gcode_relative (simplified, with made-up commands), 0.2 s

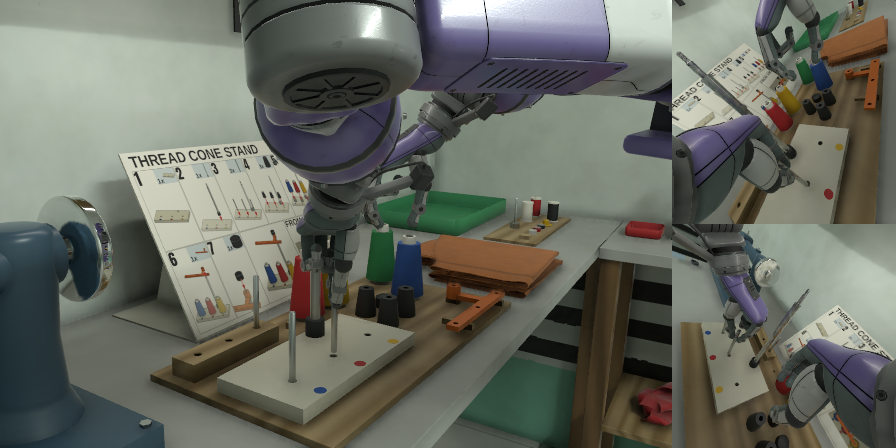R 457 -22 183, 0 0 -100, 77 64 0, 35, tips 15 22 124, 24 72 125, 6 72 125, -10 40 66. L 451 139 114, 0 0 -100, -77 64 0, 0, tips 15 -36 124, 16 -55 126, 7 -45 67, -10 -41 59. Base. Camera 41 734 360, 55 -81 -21, -82 -57 1

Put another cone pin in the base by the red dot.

T2 G91 G1 X1.3 Y-0.6 Z-3.4 A-0.9 B-0.7 C0.0 S0.0
